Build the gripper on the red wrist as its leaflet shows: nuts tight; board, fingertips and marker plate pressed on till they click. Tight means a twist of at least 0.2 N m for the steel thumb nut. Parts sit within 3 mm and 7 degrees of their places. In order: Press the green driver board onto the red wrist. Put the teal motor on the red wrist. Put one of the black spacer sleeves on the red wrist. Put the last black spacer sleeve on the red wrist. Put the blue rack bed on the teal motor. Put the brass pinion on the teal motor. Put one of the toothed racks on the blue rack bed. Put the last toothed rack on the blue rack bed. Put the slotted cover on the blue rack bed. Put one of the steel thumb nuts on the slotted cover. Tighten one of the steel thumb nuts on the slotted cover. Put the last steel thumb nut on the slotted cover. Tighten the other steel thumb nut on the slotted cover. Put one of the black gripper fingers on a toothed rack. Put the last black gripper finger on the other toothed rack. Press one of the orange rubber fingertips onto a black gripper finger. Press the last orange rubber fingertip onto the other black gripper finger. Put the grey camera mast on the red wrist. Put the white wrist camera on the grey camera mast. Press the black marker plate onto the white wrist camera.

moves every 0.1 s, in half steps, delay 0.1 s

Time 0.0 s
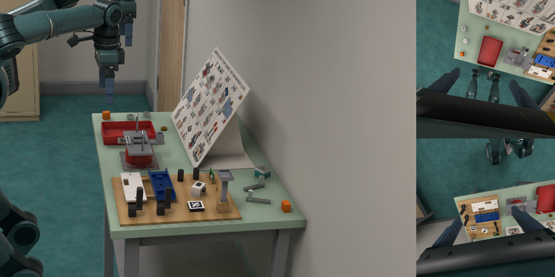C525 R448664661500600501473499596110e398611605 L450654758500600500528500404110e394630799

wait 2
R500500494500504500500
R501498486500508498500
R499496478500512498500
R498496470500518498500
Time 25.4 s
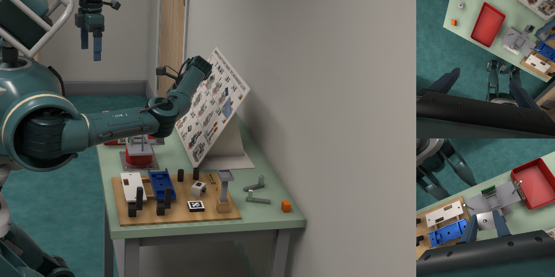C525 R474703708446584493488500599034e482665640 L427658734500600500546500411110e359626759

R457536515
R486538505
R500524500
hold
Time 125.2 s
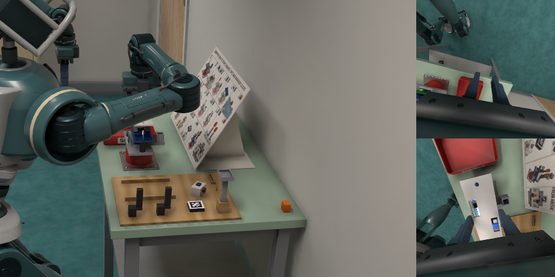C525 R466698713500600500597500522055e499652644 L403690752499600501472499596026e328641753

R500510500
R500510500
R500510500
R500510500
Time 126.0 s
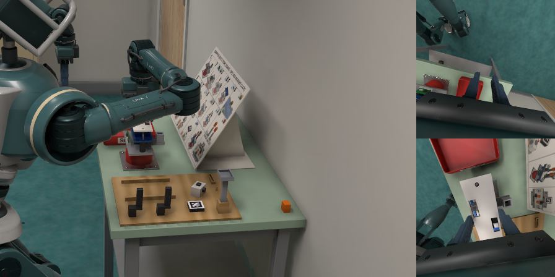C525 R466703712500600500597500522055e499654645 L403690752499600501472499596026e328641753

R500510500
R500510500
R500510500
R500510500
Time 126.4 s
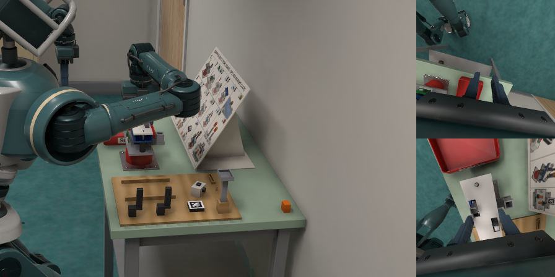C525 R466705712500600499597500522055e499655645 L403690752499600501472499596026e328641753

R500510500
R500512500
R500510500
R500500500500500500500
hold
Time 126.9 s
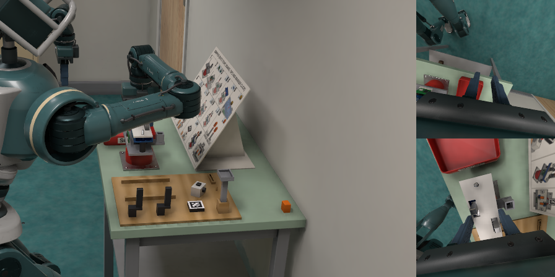C525 R466706712500600500597500522056e499656645 L403690752499600501472499596026e328641753

hold
hold
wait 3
R500500500497498501500
hold
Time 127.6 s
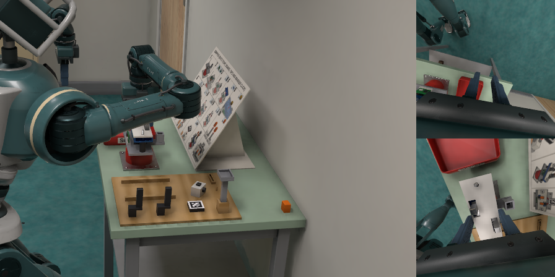C525 R466706712500600500597500522055e499656644 L403690752499600501472499596026e328641753

R500502500498498499500
R499500502
hold
hold
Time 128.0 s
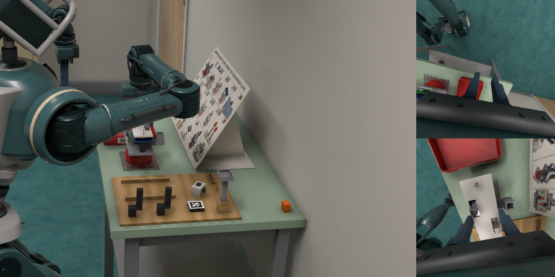C525 R466707713500600499597500524055e499656645 L403690752499600501472499596026e328641753

R498500499
R499500497
hold
R501500498
hold
R502500501
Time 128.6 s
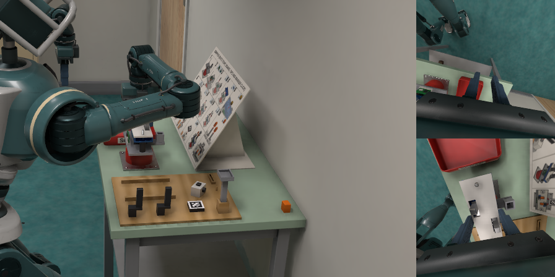C525 R466707712500600499597500524055e499656645 L403690752499600501472499596026e328641753

hold
R499500502
R499502502
R500502500
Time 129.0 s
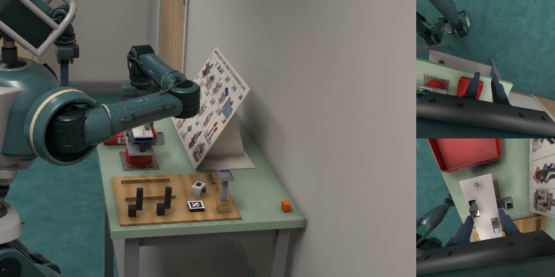C525 R466707713500600499597500524055e499656645 L403690752499600501472499596026e328641753

R500504500
R500506500
R500506500
hold
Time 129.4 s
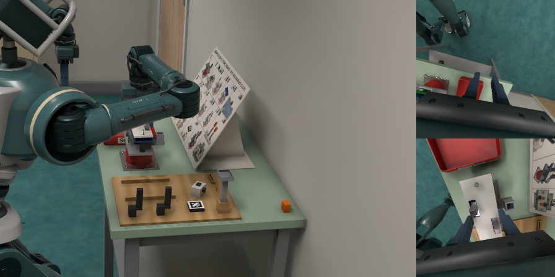C525 R466707713501600498597500524056e499656645 L403690752499600501472499596026e328641753

hold
R500500500
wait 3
R500500500500500500514 L500500500500500500515
R500500500500500500508
hold
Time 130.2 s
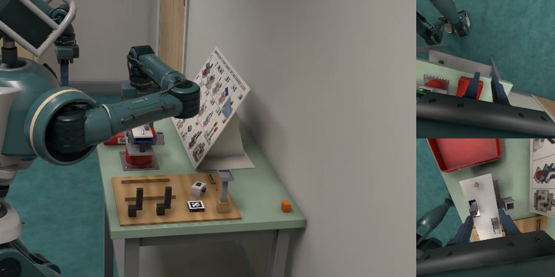C525 R466707713500600499597500524061e499656645 L403690752499600501472499596029e328641753

hold
R500498500 L502500501
R503486495 L510504510500492500500
R508470486 L525510521500480500500
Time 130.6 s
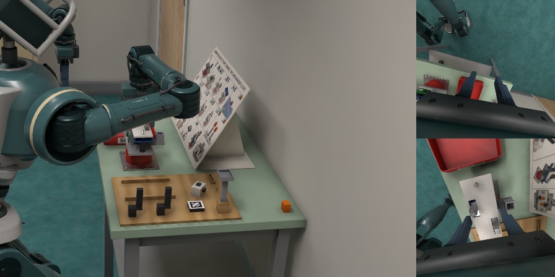C525 R466707712500600499597500524063e499656645 L403690753499600501472499596041e328641754

R523464458 L542520535500464500500
R540464428 L556528547500446500500
R550470411 L567534556500428500500
R555474402 L573540562500414500500e578486512
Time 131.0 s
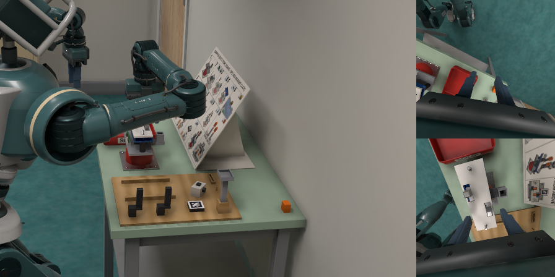C525 R471700704500600499597500524063e504653636 L412694760499600501447499585041e337639756

R557480399499500502500 L573544562500406500500e582490509
R558482397 L573544562500404500500e583500507
R557484399500500500500 L572544561501404498500e584508506
R557486399 L572548563503404499500
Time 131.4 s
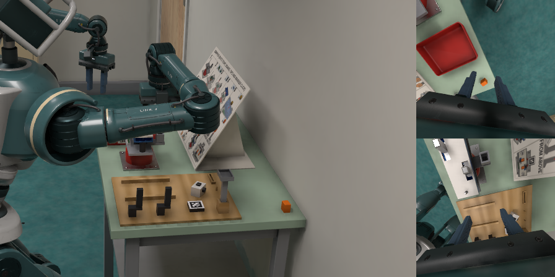C525 R483695682500600499597500524063e511652613 L427703773498600499405499533041e355637758

R558488397 L574552564502406501500
R558490397499500502500 L574556564500414500500
R556490403 L566556558501438498500
R551492409 L557554550503460499500
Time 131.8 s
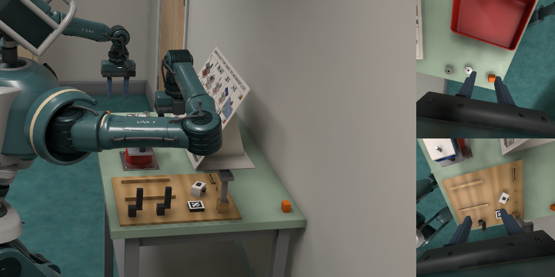C525 R496692660500600500597500523063e511654587 L443714787499600499406499465041e376644758

R541494427 L537550532503480499500
R529498448 L517542514
R513500473 L505524507
L502508501500500500500
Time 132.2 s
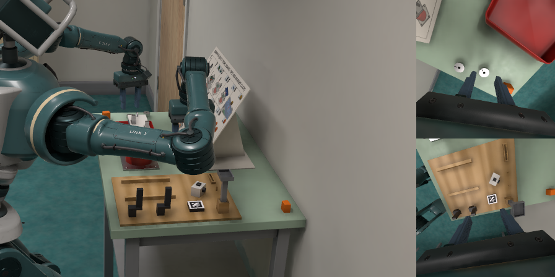C525 R505691644499600500597501524063e506657571 L452725794500600500414500448041e389654755

R500500500 L500500500
hold
hold
hold
hold
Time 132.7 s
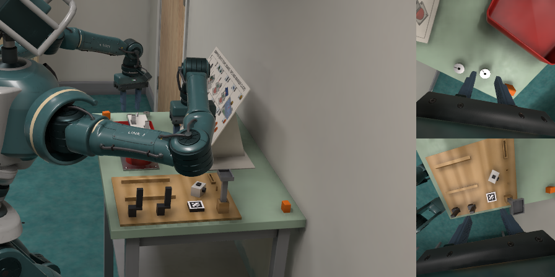C525 R505691643499600500597501524063e506657570 L452726794500600500414500448041e390655755

L501518503501498498500
L500534504501494498500
L498538503
L502528501
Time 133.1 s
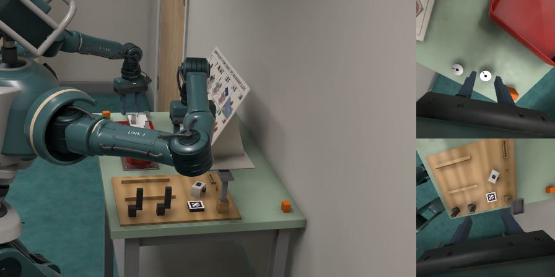C525 R505691643500600500597501524063e506657570 L452731795500600500416500446041e390657755

L500516500
hold
hold
L500500500
L500500500500500500460
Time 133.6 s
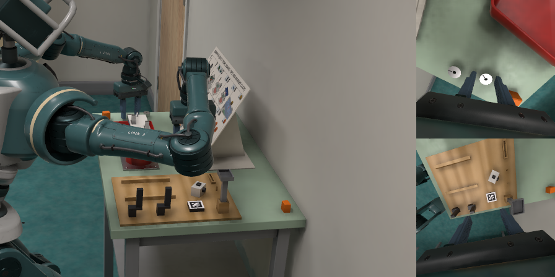C525 R505691643500600500597501524063e506657570 L452734795500600500416501446041e391659755

hold
hold
hold
hold
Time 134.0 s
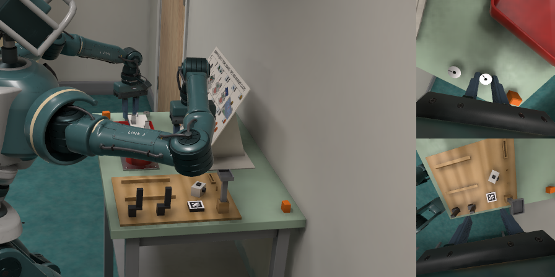C525 R505691643500600500597501524063e506657570 L452734795500600500416500446025e391659755

hold
L502498501
L502486501
L502470497
L504450481
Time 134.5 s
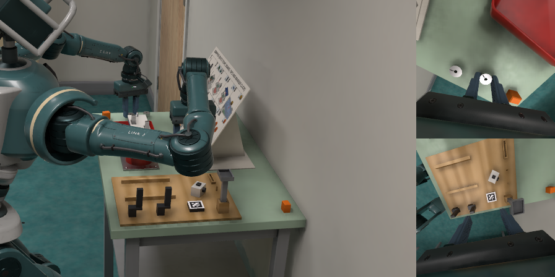C525 R505691643499600500597501524063e506657570 L452732795500600500416501446025e391658754

L505438462500502500500
L512430438499504502500
L515428419497504501500e482436495
L517428409497504501500
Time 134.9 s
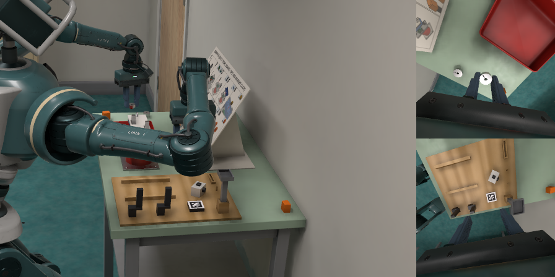C525 R505691643499600500597501524063e506657570 L454718785500600500415500448025e386649755

L515432403499504502500
L518436402499506502500
L518438402
L519440401498504499500
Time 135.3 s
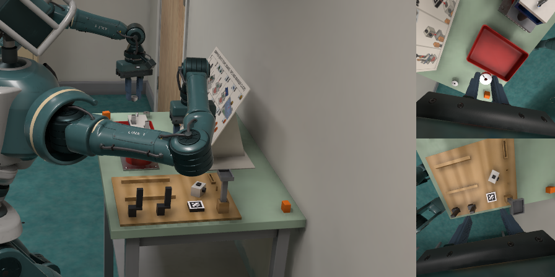C525 R505691643499600500597501524063e506657570 L458703764500600500413500451025e384636753

L519444401498506499500
L518448398
L518458398499502502500
L516484410
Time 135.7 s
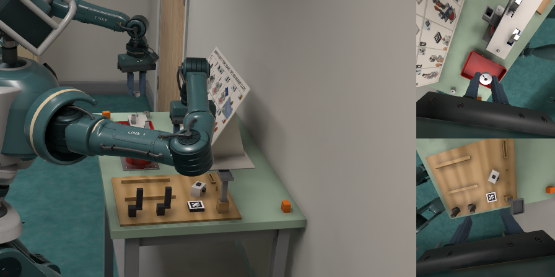C525 R505691643499600500597501524063e506657570 L462692741501600500412500453025e386627748

L511514435499502502500e522490480
L508530465
L503534490
L500522500
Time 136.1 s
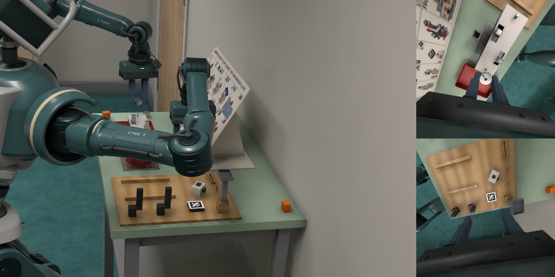C525 R505691643499600500597501524063e506657570 L464695729499600500411499454025e391624743

hold
L500500500
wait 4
L500502500501500498500
L498506499
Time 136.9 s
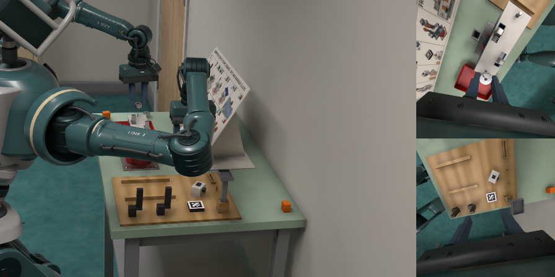C525 R505691643500600500597501524063e506657570 L464697730500600499411499454025e391625744

L497510501501500498500
L499510502504500497500
L500510500
L500510500
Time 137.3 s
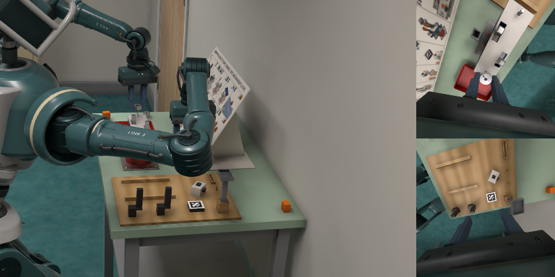C525 R505691643500600500597501524063e506657570 L464698730501600501411502454025e391625744

L500512500
L500510500
L500510500
L500510500
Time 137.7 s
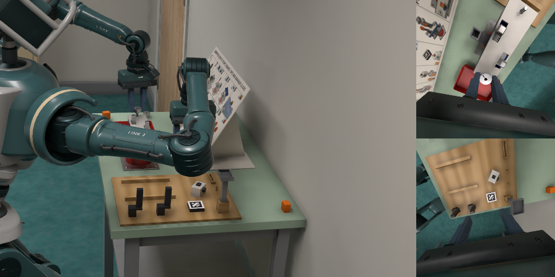C525 R505691643500600500597501524063e506657570 L464701730502600501411502454025e391626744

L500510500
L500510500
L500508500
hold
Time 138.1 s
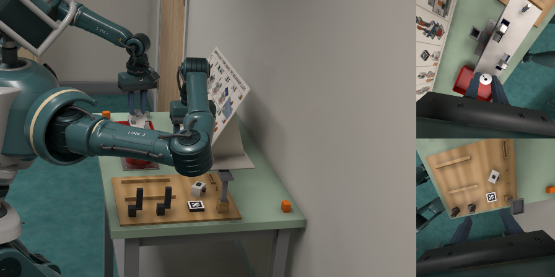C525 R505691643499600500597501524063e506657570 L464703730501600501411502454025e392627744

hold
hold
L497504501500522500500
L499504502500550500500
L499504502502578501500
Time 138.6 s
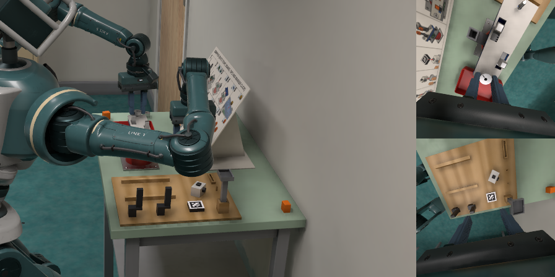C525 R505691643499600500597501524063e506657570 L464703730502600501406502465025e392627745

L497502501502598501500
L497502501500608500500
L497502501500612500500e497516510
R500498500 L497502501503612499500
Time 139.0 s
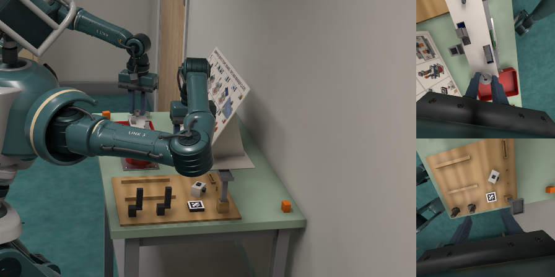C525 R505691643499600500597501523063e506657570 L464703730502600501407501536025e391632747

L496502503503610499500
L496502503502610501500
L496502503502612501500
L495502504502612501500
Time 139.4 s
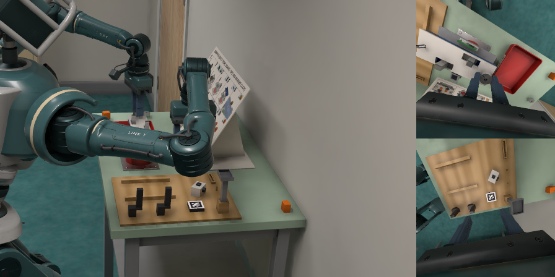C525 R506690643499600500597501523063e506657570 L464703729502600501464500593025e391635749

L495502504503610502500e500512504
L495502504503608502500
L494502506503610502500
L496502507503612502500
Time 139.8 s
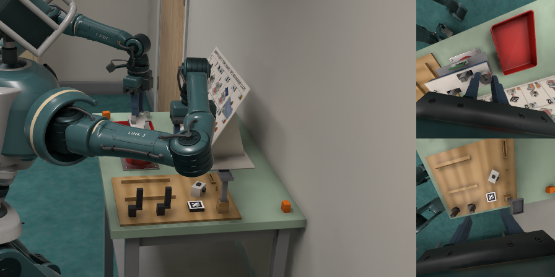C525 R505690643499600500597501524063e506657570 L464703729502600501544498590025e391639751

L496502507503610502500
L496502507504608500500e498508503
L496502507503610499500e495506504
L498502508502612501500
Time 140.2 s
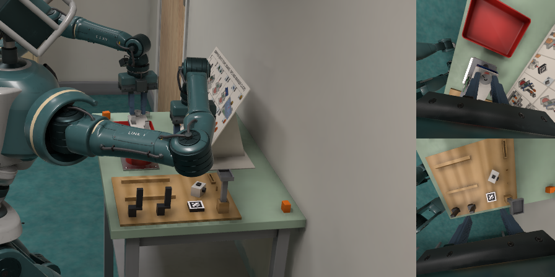C525 R505690643499600500597501524063e506657570 L464703729502600501596498529025e391642752

L498502508503610502500
L498502508504610500500
L498502508504610500500
L498502508503610499500e499504502
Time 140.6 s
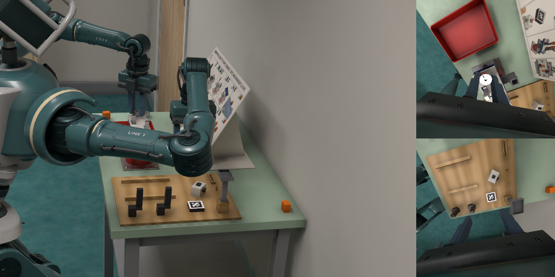C525 R505690643500600500597501524063e506657570 L464703729502600501586499448025e391645752

L498502508502610501500
L498502508503610502500
L500502509504606500500
L501502507504586500500
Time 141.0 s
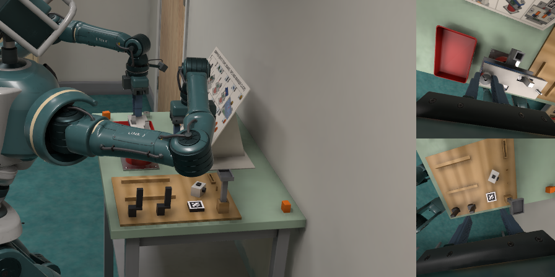C525 R505690643499600500597501524063e506657570 L464703729502600501521500402025e391647753

L499502506503564499500
L499502506502536501500
hold
hold
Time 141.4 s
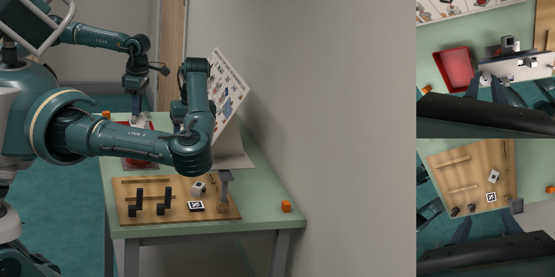C525 R505690643500600500597501523063e506657570 L464703729502600501481501402025e391648753

L500500500500500500500
hold
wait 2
L499500502500500500515
L499500502500500500509
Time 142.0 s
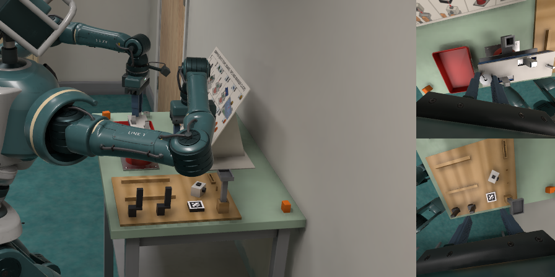C525 R505690643500600500597501524063e506657570 L464703729501600501481501402025e391649753

hold
hold
hold
hold
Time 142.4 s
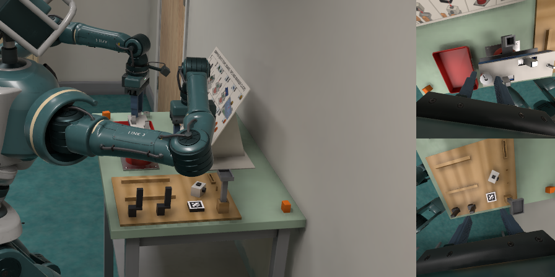C525 R505690643500600500597501524063e506657570 L464703729501600501481501402040e391649753

hold
hold
L500500500500498500500
L501500503502482501500
L500502504502458501500
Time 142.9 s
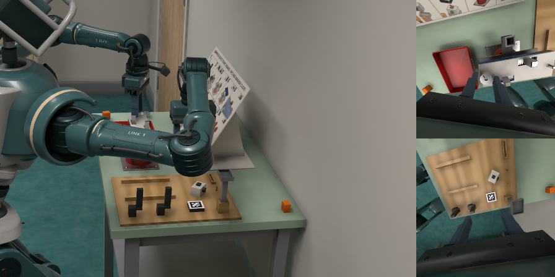C525 R505690643500600500597501524063e506657570 L464703729501600501482501402034e391649753

L501502503500430500500
L499500502498410499500
L500500500498400499500
L500500500498396499500e499486497
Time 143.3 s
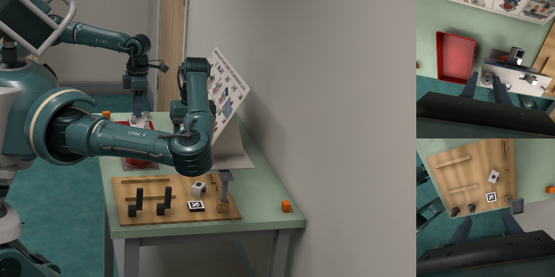C525 R505690643500600500597501524063e506657570 L464704730501600501530501405034e391648753

L500500500498396499500
L500500500498398499500
L500500500500396500500
L500500500500396500500
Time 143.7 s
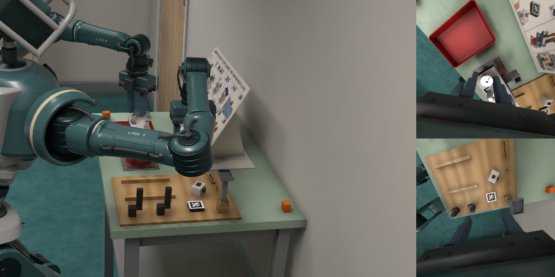C525 R505690643499600500597501523063e506657570 L464704730502600501589499454034e390646753

L501500498498398499500
L501500498498398499500e499488497
L500500500498396499500
L500500500498394499500
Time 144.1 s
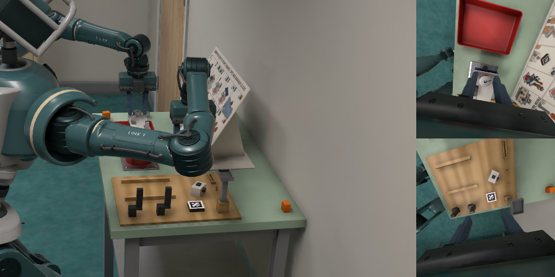C525 R505690643500600500597501524063e506657570 L464704730501600502595498530034e391644752

L498500499498396499500e497484496
L498500499498396499500
L500500500498396499500
L500502500498396499500
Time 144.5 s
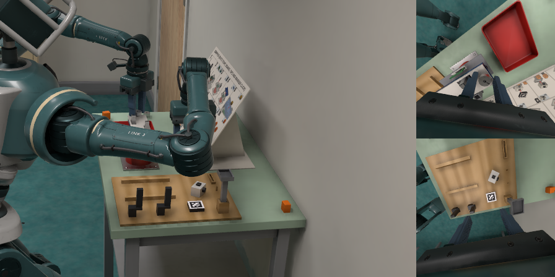C525 R505690643500600500597501524063e506657570 L464704730502600502546498589034e390640751

L500502500497398501500
L500500500499396502500e502482492
L500500500500396500500
L501500498498396499500
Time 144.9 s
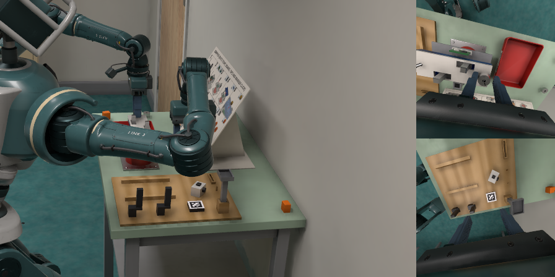C525 R505690643500600500597501524063e506657570 L463704730501600501470499595034e391638750

L500500500498398499500
L500500500500396500500e501478489
L501500498499396502500
L501500498497396501500
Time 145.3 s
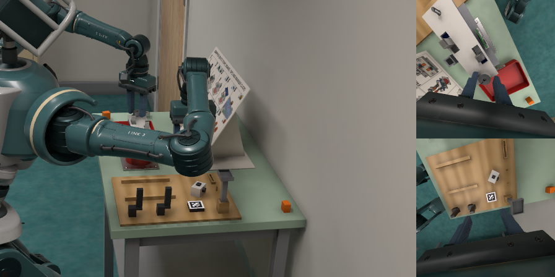C525 R505690643500600500597501524063e506657570 L464704730502600502411501546034e391634749

L500500500498396499500
L498500499500396500500
L498500499500396500500e503476486
L500500500498396499500
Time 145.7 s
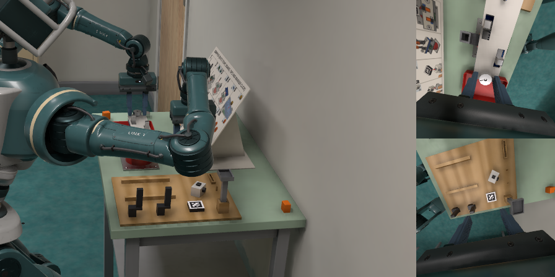C525 R505690643500600500597501524063e506657570 L464704730502600502405502469034e391630746

L500500500498412499500
L500502500499434502500
L500500500499462502500
hold
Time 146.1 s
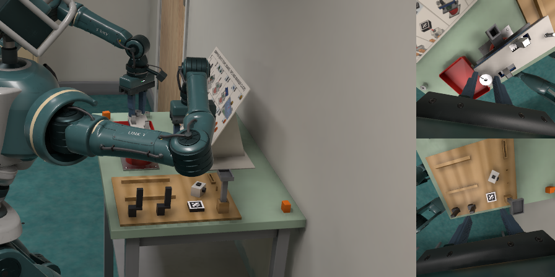C525 R505690643500600500597501524063e506657570 L464704730501600502444502417034e392626744

hold
hold
L500500500500500500466
hold
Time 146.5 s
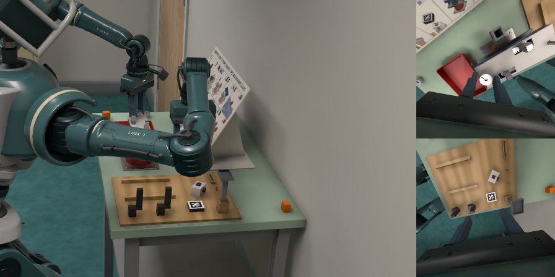C525 R505690643500600500597501524063e506657570 L464704730501600501448502414034e392626744

hold
hold
L500500500500502500500
L500500500500518500500
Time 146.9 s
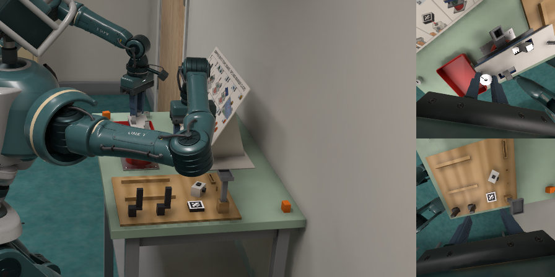C525 R505690643500600500597501524063e506657570 L464704730501600501448502414023e392626744

L500500500501542498500
L500500500501570498500
L500500500503590499500
L500500500503600499500
